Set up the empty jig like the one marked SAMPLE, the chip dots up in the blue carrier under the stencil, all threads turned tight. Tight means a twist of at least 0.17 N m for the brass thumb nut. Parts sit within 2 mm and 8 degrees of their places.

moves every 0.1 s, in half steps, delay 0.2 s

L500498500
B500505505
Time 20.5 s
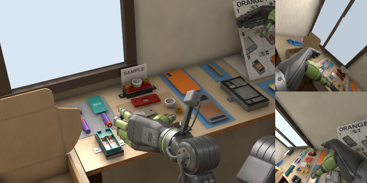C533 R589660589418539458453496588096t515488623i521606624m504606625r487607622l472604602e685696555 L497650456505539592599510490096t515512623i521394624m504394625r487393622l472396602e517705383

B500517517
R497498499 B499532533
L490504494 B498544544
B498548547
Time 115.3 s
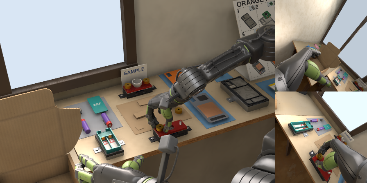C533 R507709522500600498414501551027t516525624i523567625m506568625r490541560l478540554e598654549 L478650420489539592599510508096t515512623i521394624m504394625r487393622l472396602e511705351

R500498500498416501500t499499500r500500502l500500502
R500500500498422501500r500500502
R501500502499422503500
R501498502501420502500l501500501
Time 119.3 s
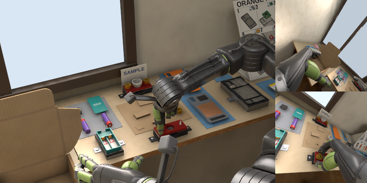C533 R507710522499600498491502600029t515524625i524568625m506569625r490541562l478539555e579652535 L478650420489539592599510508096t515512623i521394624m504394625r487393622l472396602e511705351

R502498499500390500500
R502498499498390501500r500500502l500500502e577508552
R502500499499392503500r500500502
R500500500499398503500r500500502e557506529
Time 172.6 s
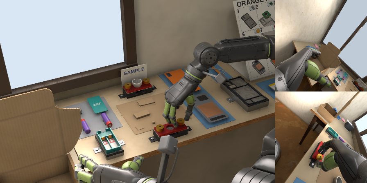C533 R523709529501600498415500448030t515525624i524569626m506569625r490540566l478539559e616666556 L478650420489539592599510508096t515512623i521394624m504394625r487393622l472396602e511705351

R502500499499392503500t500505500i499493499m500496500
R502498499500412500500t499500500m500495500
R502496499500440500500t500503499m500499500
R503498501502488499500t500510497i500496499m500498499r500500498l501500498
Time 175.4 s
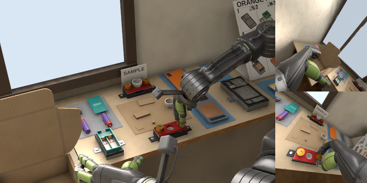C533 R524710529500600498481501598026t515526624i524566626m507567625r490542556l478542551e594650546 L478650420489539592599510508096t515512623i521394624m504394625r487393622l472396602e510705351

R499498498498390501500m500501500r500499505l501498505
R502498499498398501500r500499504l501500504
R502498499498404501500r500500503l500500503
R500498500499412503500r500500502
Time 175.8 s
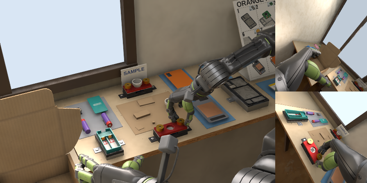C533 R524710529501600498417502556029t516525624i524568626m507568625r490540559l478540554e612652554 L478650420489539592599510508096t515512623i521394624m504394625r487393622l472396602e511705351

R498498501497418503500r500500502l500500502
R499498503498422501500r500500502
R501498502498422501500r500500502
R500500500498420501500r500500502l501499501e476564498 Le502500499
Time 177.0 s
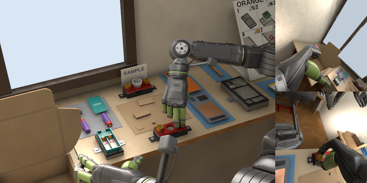C533 R524709529500600498485498401021t515528625i524563626m507565625r490540566l479539559e597671548 L478650420489539591599510508096t515512623i521394624m504394625r487393622l472396602e511705351

R503498503503560501500t501517495i499494498m499497498r500500497e557504531
R503498501502592499500t500510497i499496499m500499499r500500497l501500497
R500498500502606499500t501510497i499495498m500497499r500500497e589496537
R500498500502606499500i499494498r500500497l501501498
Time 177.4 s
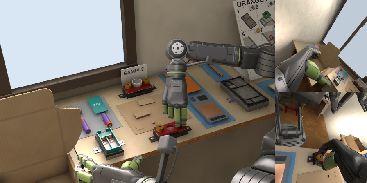C533 R524709529500600498472498404018t515529624i524561625m506563624r490540563l479539558e603672551 L478650420489539591599510508096t515512623i521394624m504394625r487393622l472396602e511705351

R501498502502600499500t502512497i499493498m500495498r500500497l500500498
R501498502501594502500t502513497m500494498r500500497l500500498e551472514
R501498502501588502500t502515496i498491498m500493498l500500498
R501498502500586500500t502516495i498491497r500501498l500501498
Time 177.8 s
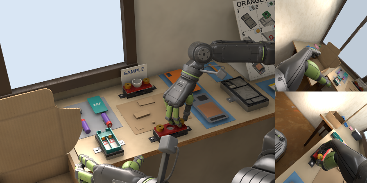C533 R524709529501600499414500449018t515530624i524561625m506563624r491540560l479540555e618668556 L478650420489539592599510508096t515512623i521394624m504394625r487393622l472396602e511705351

R501498504500586500500l500501498e498488501
R501500504500588500500m499493497r499501498
R501498504500594500500
R503498503502600499500
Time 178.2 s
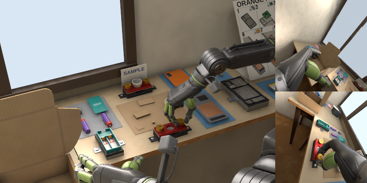C533 R524709528500600498400500501017t515530624i524561625m506563625r491541558l479540552e620664557 L478650420489539592599510508096t515512623i521394624m504394625r487393622l472396602e511705351

R503498503502606499500t502515496r500502499l500501499e425482477
R503498503502610499500
R503498503502612499500e406488460
R505500502502606499500t501511497i499493498m500495498e412464454
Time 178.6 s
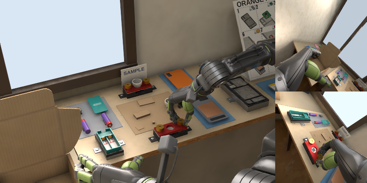C533 R524710528500600498433502574017t516530624i524561625m506563624r490542556l478541551e604662552 L478650420489539591599510508096t515512623i521394624m504394625r487393622l472396602e510705351

R505500502502588499500t500503499i500498499m500499499e433446458
R507498502502562499500t500499500i500502500m500502500r500499500e457456468
R505498502500532500500t500497500i499504500m500504500
Rt501496500i499504500m500505501
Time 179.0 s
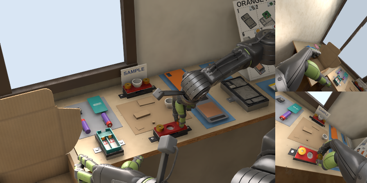C533 R524710529500600498491502600018t516529624i525561625m506563624r490543556l478542551e592656545 L478650420489539592599510508096t515512623i521394624m504394625r487393622l472396602e511705351

Rm500503501
Rm500501500
R500498500500500500500i500503500r500500503l500499503
Rt499500500m500501500r500499503
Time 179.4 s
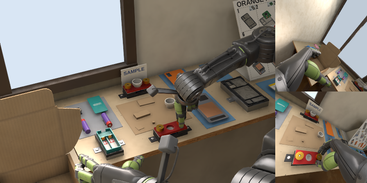C533 R524710529500600498505502600027t516525624i524566625m506568625r490542556l478542551e589653543 L478650420489539591599510508096t515512623i521394624m504394625r487393622l472396602e511705351

R503498501500486500500r500499507l501498506
R503498501500464500500
R501498502498438501500r500500503l500500503e545486525
R501498502498412501500r500500502l500500502
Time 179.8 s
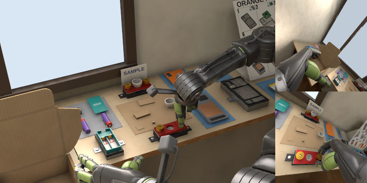C533 R524710529500600498498502600029t516525624i524569625m506568625r490541562l479540556e591653545 L478650420489539592599510508096t515512623i521394624m504394625r487393622l472396602e511705351

R502498499498398501500r500500502l500500502
R502498499498394501500e587508538
R500498500498394501500r500500502
R500498500498396501500e571512522
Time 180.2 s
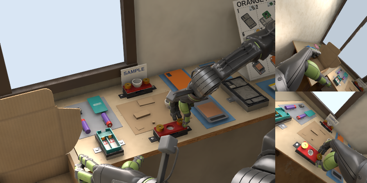C533 R524710529500600498446502584029t515525624i524569625m506568625r490541564l478539559e603652550 L478650420489539592599510508096t515512623i521394624m504394625r487393622l472396602e511705351

R502500499498402501500e558500514
R501498502499414503500
R501498502497422503500
R501498502496424501500
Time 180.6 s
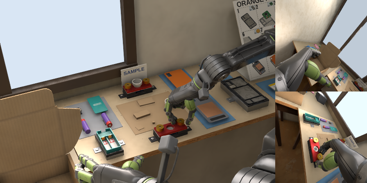C533 R524709529501600499401501515029t515525624i524569625m506568625r490540566l478539559e619653556 L478650420489539592599510508096t515512623i521394624m504394625r487393622l472396602e511705351

R501500502498422501500e492544503
R500500500500420500500t500505500i500495500m501496500e474568498
R500500500500410500500e452582489
R502500499498402501500t500505500i500495500m500496500
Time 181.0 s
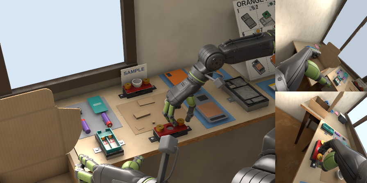C533 R524709529500600498406499467029t515525624i524569625m506568625r490540566l478539559e619659556 L478650420489539592599510508096t515512623i521394624m504394625r487393622l472396602e511705351

R502498499499412503500t499500500i500496500m500496500
R502500499501440502500t500505499i500498500m500499500r500500499
R502498499500488500500t500511497i499496499m500497499r500500497l501500498
R503498501502534499500t501518494i499494497m500495497
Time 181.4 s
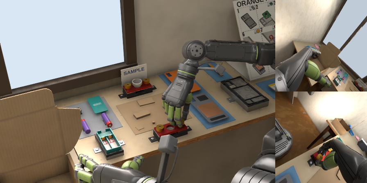C533 R523709529500600498450498414020t516528625i524563625m506563625r490540566l478539559e606671552 L478650420489539591599510508096t515512623i521394624m504394625r487393622l472396602e511705351

R503498501502570499500t501517495r500500497l501500497e555484519
R501498502502590499500t502515496i499494498m499494498r500500497
R501498502503594501500t503514497m499493498r500500497l500500498
R501498502501592502500r500500497l500500498
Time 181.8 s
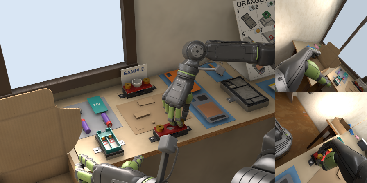C533 R524709529501600498426499432017t514531624i524562624m507564624r490540563l479539557e615669555 L478650420489539591599510508096t515512623i521394624m504394625r487393622l472396602e511705351

R501498502500588500500t504511497i499495499m500494498r500500497l500500498
R501498502500586500500t506512497m500493498l500501498
R499498504500588500500t507514496i499495498m500492497r500501497l500501498
R500500506500594500500t505515495i499495498m499490496l500501498
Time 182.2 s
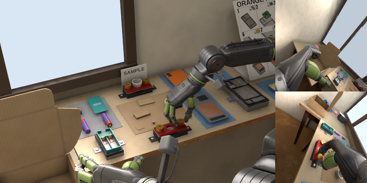C533 R524709528500600498400500491017t513530624i524561625m506564625r491540559l479540554e620663557 L478650420489539592599510508096t515512623i521394624m504394625r487393622l472396602e511705351

R502500506502600499500t504513496m499491496l500501498
R502500506502606499500t503510497i499496499m500493497r499501499
R503500508502610499500t502511497i499496499m500490496l500501499
R504500505502608499500t503511497i498495499m500492497r499502499e412494465
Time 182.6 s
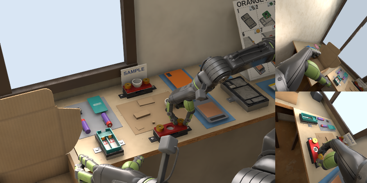C533 R524710528500600498412501548016t516532624i524560624m506565625r491541557l478541552e613661555 L478650420489539592599510508096t515512623i521394624m504394625r487393622l472396602e511705351

R503500503502606499500t504513496e410466455
R503500501502590499500m500496498e427448455
R503498501502568499500t505515496i498493498m500495498e446448459
R501498502500540500500t506517495i498491497
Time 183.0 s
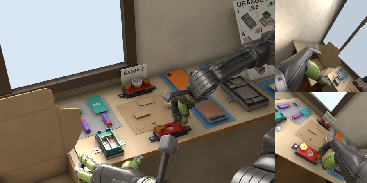C533 R524710529499600498472502596017t514530624i524562625m506562624r490543556l478542551e596658548 L478650420489539592599510508096t515512623i521394624m504394625r487393622l472396602e511705351

Rt508517495
Ri499490497
R501498502
Rt508515496i498492497
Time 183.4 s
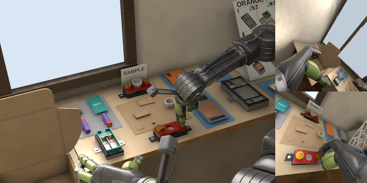C533 R524710529500600499505501600016t512530624i524562625m506560624r490543556l478542551e589652543 L478650420489539592599510508096t515512623i521394624m504394625r487393622l472396602e511705351

Rt503506499i499497499m500499500e499492498
Rt500499500i499501500m500501500e499486496
Rt500497500i500503500m500503500
Rt500496500i500505500m500505500
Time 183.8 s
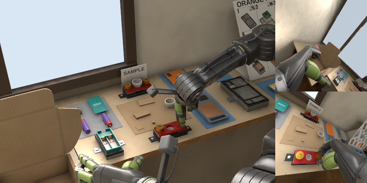C533 R524710529500600499505501600018t512529624i524563625m506561624r490543556l478542551e589650542 L478650420489539592599510508096t515512623i521394624m504394625r487393622l472396602e511705351

R501500502t502495500i500506500m500507501r500498504l500499503
Rt503496500r500499504
Rt503498500r500498507l501498506
Rm500502501l500499503
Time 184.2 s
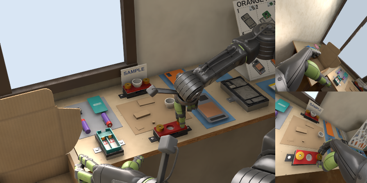C533 R524710529500600498505502600028t512525624i524569625m506567624r490542558l478541552e589650542 L478650420489539592599510508096t515512623i521394624m504394625r487393622l472396602e511705351

R500498500500486500500r500500503l500500503e506482500
R500498500500466500500r500500502l500500502
R501498502498444501500r500500502
R502500499498426501500
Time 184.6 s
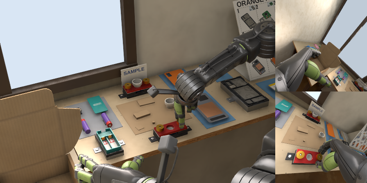C533 R524710529500600498493502600031t515523624i524570625m506570625r490541564l478540557e591648543 L478650420489539592599510508096t515512623i521394624m504394625r487393622l472396602e511705351

R502500499498418501500r500500502l501500501
R502498499500416500500
R500498500501430502500
R500498500499448503500l500499501
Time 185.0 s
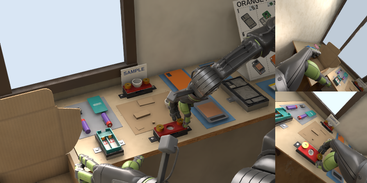C533 R524710529500600498439502580031t515523624i524570625m506570625r490541566l479540559e604649550 L478650420489539592599510508096t515512623i521394624m504394625r487393622l472396602e511705351

R502500499498468501500
hold
hold
R501498502
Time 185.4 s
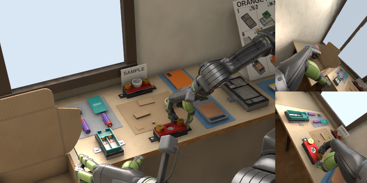C533 R524710528500600498421501561031t515523624i524570625m506570625r490540566l478539560e610650553 L478650420489539592599510508096t515512623i521394624m504394625r487393622l472396602e511705351

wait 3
R498498501501500502500t500504500i500495500m500495500
hold
Rt500504500i500495500m500494500
Rt500503501i500494500m500494500
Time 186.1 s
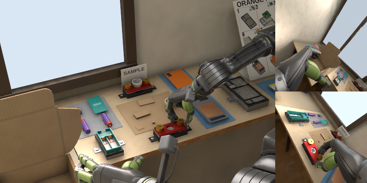C533 R523710528499600498421500561027t515525624i524567626m506567626r490540566l478539560e610650553 L478650420489539592599510508096t515512623i521394624m504394625r487393622l472396602e511705351

Rt500499500i500495500m500494500
Ri500494500m500499500
Ri500494500m500500499
R503500501t501506499i499497499m500496498
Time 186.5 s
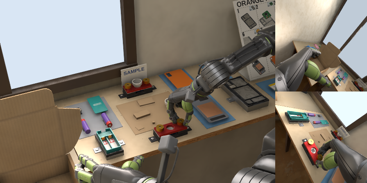C533 R523710529499600498421500561020t515526624i524561626m506562626r490540566l478539560e610650553 L478650420489539592599510508096t515512623i521394624m504394625r487393622l472396602e511705351

Rt501516496i498493497m500491496r500500497l501501498
Rt502522494i498491496m499488496
R503498501500504500500t502520494i498490496m499489496r500500497l501501497
R503498501500514500500r500500497
R503498501500528500500r500500497l500500498
